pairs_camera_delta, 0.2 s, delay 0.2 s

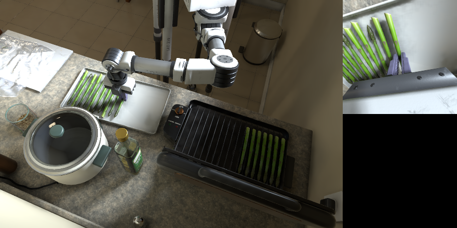R -201 -70 967, -4 49 87, 96 26 -10, 9. Base. Camera 1756, 3 -49 -87

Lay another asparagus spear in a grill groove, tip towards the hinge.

position x=+92 y=+20 z=-64 rotation rx=-0.8 ry=+0.4 rz=+0.4 grip=-2 | base forward=+0 left=+0 turn_left=+0.0
